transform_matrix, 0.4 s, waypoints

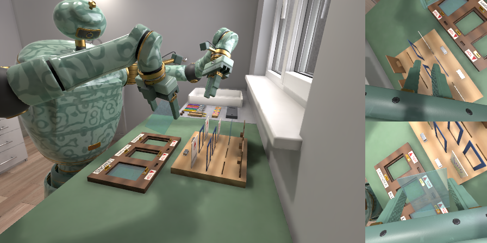R 545 18 197, -9 47 -88, 100 1 -10, 75. L 612 177 233, 7 -57 -82, -84 42 -35, 21. Base. Camera 926 -443 377, -53 78 -34, 82 57 2
right matrix: 0.040 0.995 -0.091 0.545 0.884 0.008 0.468 0.018 0.466 -0.099 -0.879 0.197; gripper: 0.075
left matrix: -0.542 -0.838 0.067 0.612 -0.712 0.415 -0.566 0.177 0.446 -0.354 -0.822 0.233; gripper: 0.021
base: 0.000 0.000 0.000

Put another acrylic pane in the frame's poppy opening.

right matrix: 0.441 0.897 -0.023 0.505 0.858 -0.414 0.306 0.016 0.264 -0.155 -0.952 0.154; gripper: 0.073
left matrix: 0.018 -0.992 0.124 0.642 -0.910 -0.067 -0.410 0.263 0.415 -0.105 -0.904 0.187
